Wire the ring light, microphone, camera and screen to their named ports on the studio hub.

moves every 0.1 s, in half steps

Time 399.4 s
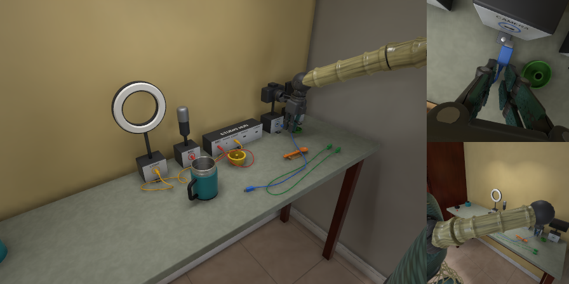C531 R588645523491599511581501558016e665539432

R479500506
R488498508
R494498509
R495500507
R495500503
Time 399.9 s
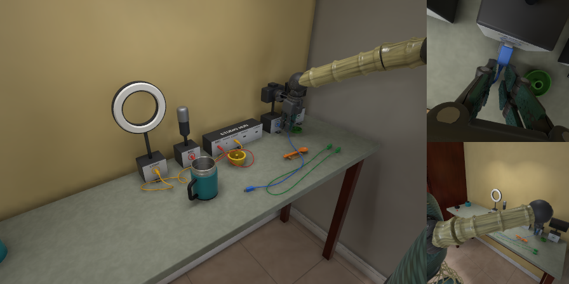C531 R585645525491599512581501558016e661540433

R495502503
R495504505
hold
R495504507
R493502507
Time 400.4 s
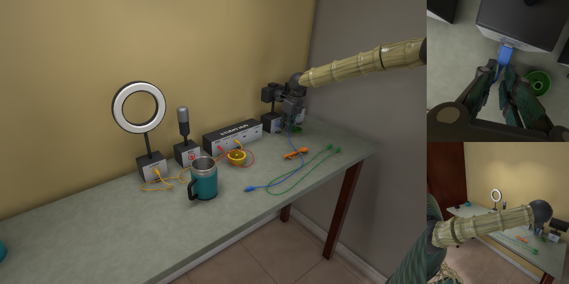C531 R585645525491599512581501558016e661540434

hold
hold
R498500500
R503502492
hold
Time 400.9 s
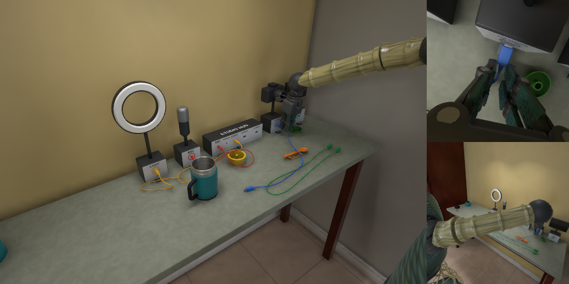C531 R585645525490599513582500558016e661539433

R501502492
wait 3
R499500492
R499500494
hold
R498500498
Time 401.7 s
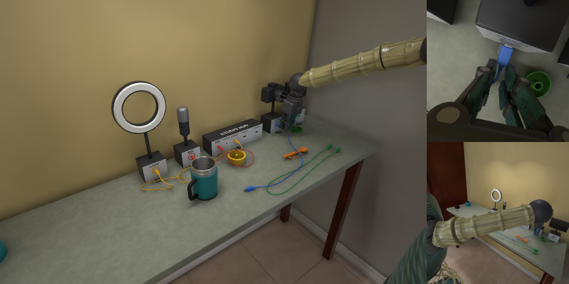C531 R585645525490599513582500558016e661539433

R496500499e497508504
R496502501
R495502503
R495504503
R495504505
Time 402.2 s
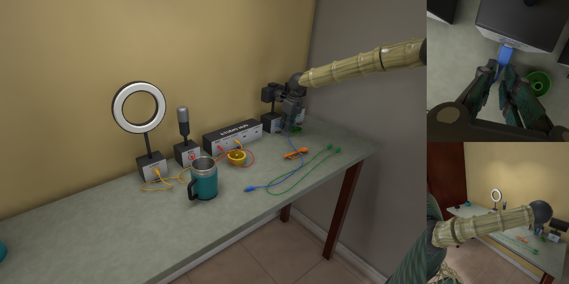C531 R585645525490599513582501558016e661540434

R493504507
R493502507
R492502509
hold
hold
